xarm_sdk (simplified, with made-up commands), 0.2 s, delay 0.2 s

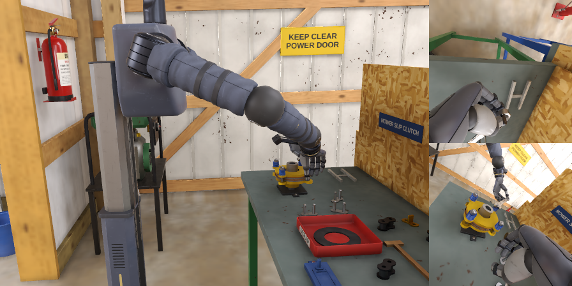R 542 22 127, 7 19 -98, 33 92 20, 17, tips 15 31 125, 21 63 126, 4 63 125, -12 63 122, -28 65 110. L 659 419 112, 78 -62 -12, 7 -10 99, 0, tips 17 -41 123, 20 -51 124, 2 -55 126, -13 -52 123, -27 -76 110. Base. Camera 254 -1214 553, -3 97 -24, 100 2 -3
right.set_servo_cartesian([542.0, 22.5, 127.4, 168.2, -0.1, 160.1])
right.set_gripper_position(154)
right.move_thumb(14.9, 30.7, 124.6)
right.move_index(21.2, 63.2, 125.6)
right.move_middle(4.3, 63.0, 125.1)
right.move_ring(-12.3, 63.3, 121.6)
right.move_little(-27.7, 65.3, 109.6)
left.set_servo_cartesian([658.8, 419.3, 112.3, 96.7, -2.1, 51.3])
left.set_gripper_position(0)
left.move_thumb(16.6, -40.7, 123.4)
left.move_index(19.7, -51.5, 124.2)
left.move_middle(2.3, -55.4, 125.6)
left.move_ring(-13.0, -52.4, 122.7)
left.move_little(-27.3, -76.0, 109.7)
base.move(0.0, 0.0, 0.0)

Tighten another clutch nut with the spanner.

right.set_servo_cartesian([544.1, 21.6, 126.2, 168.2, -0.2, 160.1])
right.set_gripper_position(149)
right.move_thumb(14.7, 30.8, 124.4)
right.move_index(21.1, 63.0, 125.6)
right.move_middle(4.2, 62.8, 124.7)
right.move_ring(-12.3, 63.9, 121.3)
left.set_servo_cartesian([676.9, 406.5, 112.0, 96.5, -2.0, 47.8])
left.move_thumb(18.7, -67.8, 110.1)
left.move_index(20.1, -39.4, 118.9)
left.move_middle(4.4, -44.5, 120.2)
left.move_ring(-11.7, -45.5, 119.5)
left.move_little(-27.1, -76.1, 109.7)
base.move(0.2, 0.0, 0.0)
